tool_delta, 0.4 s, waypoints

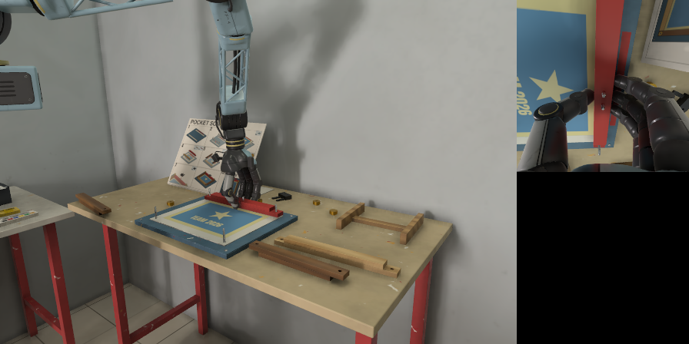R -66 391 1169, 6 100 4, 62 -7 78, 27, tips 0 -26 175, 30 25 178, 0 25 178, -30 24 178. Camera 433, -1 25 97, 100 2 0

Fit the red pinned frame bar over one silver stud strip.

R500500501501500500511t500493501i500506500m500507500r500507500
